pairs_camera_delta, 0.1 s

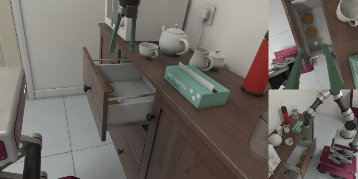R -45 -155 723, -17 73 66, 95 -5 30, 60. Camera 1117, 12 -86 -50

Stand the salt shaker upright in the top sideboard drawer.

position x=+0 y=-1 z=+0 rotation rx=-0.1 ry=-0.1 rz=+0.1
